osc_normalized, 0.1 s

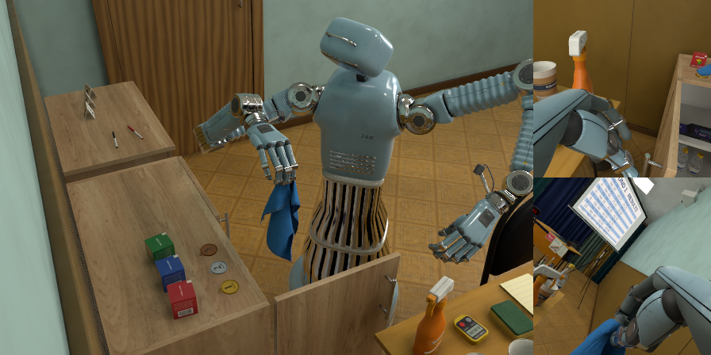R 543 -99 1091, 30 28 -91, 67 61 41, 0, tips 15 78 124, 21 90 127, 5 90 127, -11 90 122, -28 93 106. L 411 297 885, -26 -60 -76, -96 24 14, 45, tips 16 -59 127, 25 -120 128, 6 -120 127, -11 -121 122, -27 -123 106. Camera 1497 187 1787, -77 -27 -57, -33 95 -1

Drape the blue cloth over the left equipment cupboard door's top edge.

[0.027, 0.148, -0.009, 0.000, 0.000, 0.015, 1.00, 0.000, 0.000, 0.000, 0.000, 0.000, 0.000, 0.000, 0.000, 0.000, 0.000, 0.000, 0.000, 0.000, 0.000, 0.000, 0.000, 0.000, 0.000, 0.000, 0.000, 0.000, 0.17, 0.000, 0.000, 0.000, 0.000, 0.000, 0.000, 0.000, 0.000, 0.000, 0.000, 0.000, 0.000, 0.000, 0.000, 0.000]
